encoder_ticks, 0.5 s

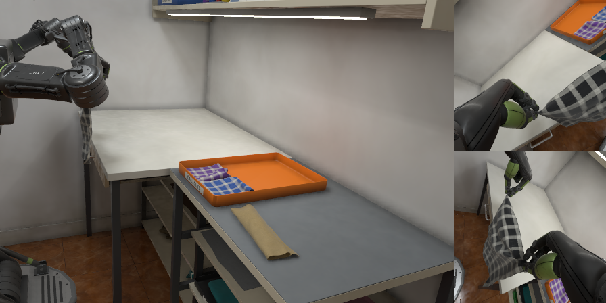R joints 89 42 -56 132 87 -88 40, 340 -68 1085, 1 -1 -100, 64 77 0, 0, tips 14 40 125, 23 57 125, 4 52 127, -10 43 56, -22 42 51. L joints 118 58 -87 143 83 -91 84, 345 172 1069, 0 0 -100, -100 1 0, 0, tips 15 -42 125, 25 -51 126, 6 -47 123, -10 -43 56, -22 -42 51. Torso joints 387. Base. Camera 190 -1460 1318, 42 86 -30, 91 -42 7
3057,2526,1415,3554,3043,1052,2499,0,14,40,125,23,57,125,4,52,127,-10,43,56,-22,42,51,3392,2704,1057,3672,2995,1015,3008,0,15,-42,125,25,-51,126,6,-47,123,-10,-43,56,-22,-42,51,387,0,0,2048

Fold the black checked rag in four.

3076,2518,1425,3550,3065,1038,2510,0,17,63,115,22,46,122,5,40,120,-11,44,55,-22,42,51,3411,2702,1074,3670,3032,996,3016,0,17,-64,115,21,-39,121,5,-41,120,-10,-43,56,-22,-41,51,387,0,0,2048
